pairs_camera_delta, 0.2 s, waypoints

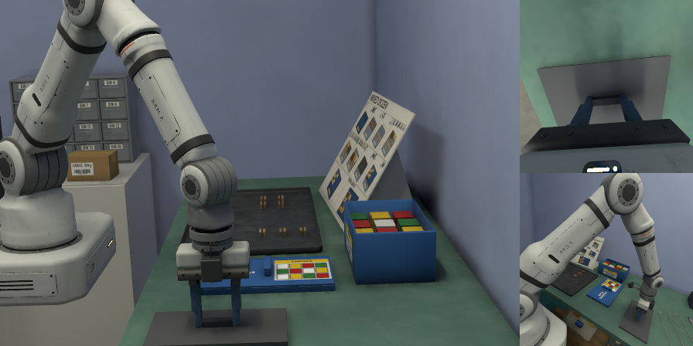R -68 232 1265, 5 97 22, 100 -4 -4, 49. Base. Camera 520, -4 -98 -22

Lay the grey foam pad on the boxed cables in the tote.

position x=-1 y=-21 z=-5 grip=-10 | base forward=+0 left=+0 turn_left=+0.0
